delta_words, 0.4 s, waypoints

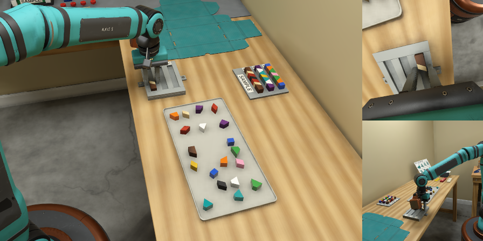R -103 725 878, 0 100 0, -97 0 -23, 26. Camera 758, 0 73 69, 100 0 0

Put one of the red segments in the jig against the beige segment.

R right 1 up 21 near 2 ccw 1 open 3
